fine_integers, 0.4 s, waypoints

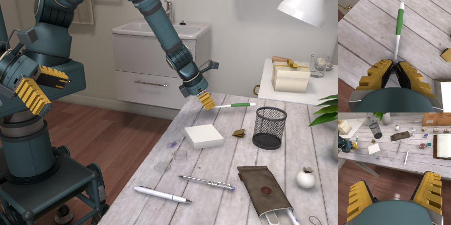R 497 -105 216, 57 54 -62, 66 -75 -5, 87. L 555 407 40, 38 39 -84, 72 -69 0, 7. Camera 1023 -401 455, -56 70 -44, 78 62 1
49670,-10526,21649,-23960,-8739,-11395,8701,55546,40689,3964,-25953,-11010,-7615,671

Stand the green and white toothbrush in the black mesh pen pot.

49683,-10525,21631,-23962,-8739,-11390,8699,57130,40568,10845,-26533,-4744,-6575,465
